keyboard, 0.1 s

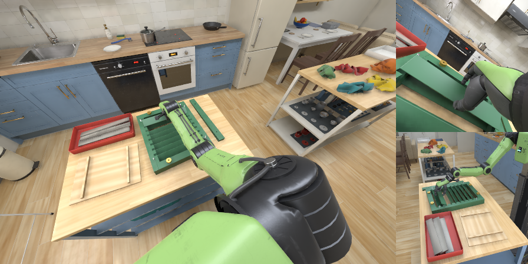R -210 599 610, -12 97 22, -45 -25 86, 32, tips 15 15 124, 15 79 125, 6 44 74, -10 41 65. Base. Head -35 52. Camera 664, 0 79 62, 100 0 0

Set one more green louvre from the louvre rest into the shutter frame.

> r1
